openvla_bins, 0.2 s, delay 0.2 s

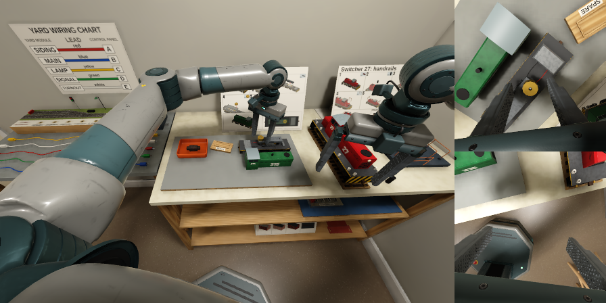R 325 58 444, 0 69 73, 94 24 -23, 128. L 144 -63 702, 0 69 73, -76 -47 44, 58. Camera 556, 0 -68 -73

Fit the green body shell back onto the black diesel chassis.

128 128 128 128 128 128 255 130 129 119 128 88 85 116
